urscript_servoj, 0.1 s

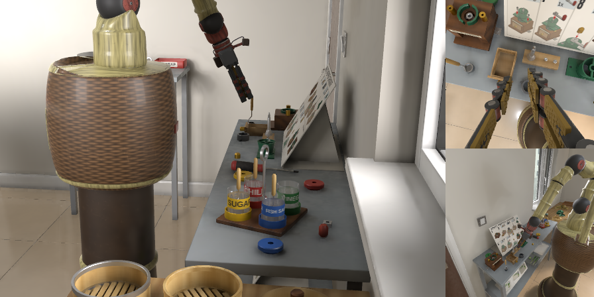R joints -49 -19 84 86 116 -17 96, 397 314 162, 42 8 -90, 22 -98 1, 28. Torso joints 422. Camera 472 -1832 603, -7 96 -29, 100 7 1
servoj([-0.8593, -0.3262, 1.4743, 1.5008, 2.0291, -0.2976, 1.6841])
rq_move(200)
set_torso([0.422])

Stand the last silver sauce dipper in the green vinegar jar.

servoj([-0.9538, -0.2391, 1.4747, 1.3775, 2.0239, -0.3425, 1.7533])
